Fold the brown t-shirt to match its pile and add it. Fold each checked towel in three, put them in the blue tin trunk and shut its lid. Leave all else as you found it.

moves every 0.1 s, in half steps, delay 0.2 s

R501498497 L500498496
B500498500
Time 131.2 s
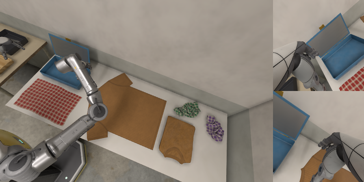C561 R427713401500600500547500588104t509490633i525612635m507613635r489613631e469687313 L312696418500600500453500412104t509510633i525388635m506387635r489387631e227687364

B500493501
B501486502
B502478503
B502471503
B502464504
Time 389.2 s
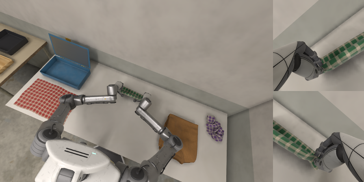C561 R556772376502600505536495593000t518547632i525562635m507563635r489558631e595727275 L499772399502600505464505407000t518453632i525439635m507437636r489443632e404739347

Rt501514494 Lt501484493
R502492504498500501500t501514494 L502490504t501484493
R504478512496500502500t501514494 L504478512496500502500t501484493e511480517
R506468517496500502500t501514494 L506468517t501484493e516472523
R506464520496500500500t501514494 L506464520496500502500t501484493
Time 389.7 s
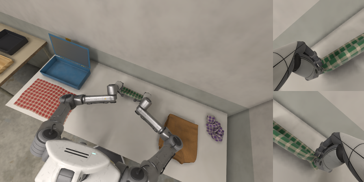C561 R556772377502600505536495593000t518547632i525562635m507563635r489558631e595727275 L499772399502600505464505407000t518453632i525439635m506437636r489444632e404738347

R506462515496500500500t501514494 L506464515496500502500t501484493
R504460512t501514494 L504462512496500500500t501484493
R505460509498500501500t501514494 L504460507t501484493
R503460505t501514494 L501458506498500501500t501484493
R501458502t501514494 L501460502t501484493
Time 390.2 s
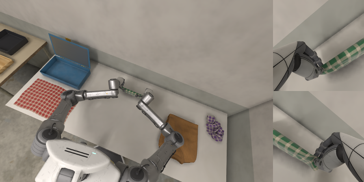C561 R558762382501600501536499593000t518547632i525562635m507563635r489558631e595721280 L501762404501600501464501407000t518453632i525439635m506437636r489444632e408732352

R500456500t501514494 L500458500t501484493
R499456498t501514494e506472511 L499456498t501484493
R499454498t501514494 L499454498t501484493
R499454498t501514494 L499452498t501484493
R499456498498500501500t501514494 L497456499t501484493
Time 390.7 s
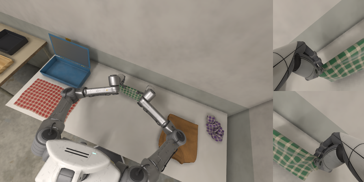C561 R558751382500600500536499593000t518547632i525562635m507563635r489558631e596715283 L501751404500600500464500407000t518453632i525439635m506437636r489444632e409727355

R498456496t501514494 L496458497t501484493
R497458495t501514494 L498458496t501484493e505474513
R497460495t501514494 L497460495t501484493
R496462493t501514494 L495462491t501484493
R497464490t501514494 L496464488t501484493
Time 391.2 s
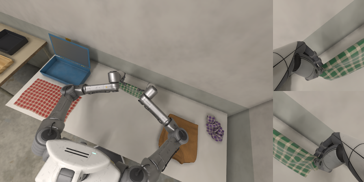C561 R558740382500600500536500593000t518547632i525562635m507563635r489558631e597709285 L501740404500600500464500407000t518453632i525439635m506437636r489444632e410721358

R495464487t501514494 L496464488t501484493
R496472488t501514494 L494472489t501484493
R497486495t501514494 L496484493t501484493
Rt501514494 Lt501484493
Rt501514494 Lt501484493
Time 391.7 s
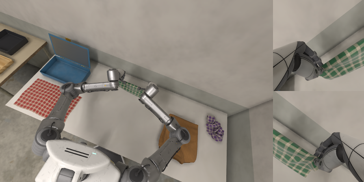C561 R558732380500600500536500593000t518547632i525562635m507563635r489558631e599705285 L500732402500600500464500407000t518453632i525439635m506437636r489444632e411717360

Rt501514494 Lt501484493
Rt501514494 Lt501484493
Rt501514494 Lt501484493
Rt501514494 Lt501484493
Rt501514494 Lt501484493
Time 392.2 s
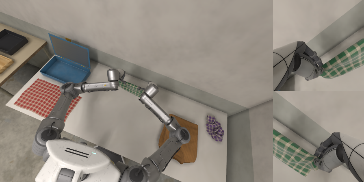C561 R557732380500600500536500593000t518547632i525562635m507563635r489558631e598705285 L500732402500600500464500407000t518453632i525439635m506437636r489444632e411717360

Rt501514494 Lt501484493
Rt501514494 Lt501484493
Rt501514494 L499498498t501484493
Rt501514494 Lt501484493
Rt501514494 Lt501484493
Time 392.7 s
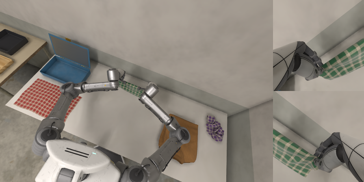C561 R557732380500600500536500593000t518547632i525562635m507563635r489558631e598705285 L500732402500600500464500407000t518453632i525439635m506437636r489444632e411717360

Rt501514494 Lt501484493
Rt501514494 Lt501484493
Rt501514494 Lt501484493
Rt501514494 Lt501484493
Rt501514494 Lt501484493
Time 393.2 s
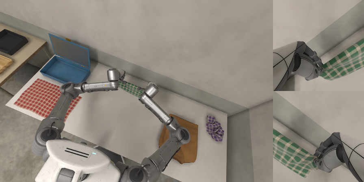C561 R557732380500600500536500593000t518547632i525562635m507563635r489558631e598705285 L500732402500600500464500407000t518453632i525439635m506437636r489444632e411717360

Rt501514494 Lt501484493
R500504500t501514494 L500506500t501484493
R500524504t501514494 L501526506t501484493
R502544508t501514494 L503544510t501484493
R505550509t501514494e494522497 L502548508t501484493
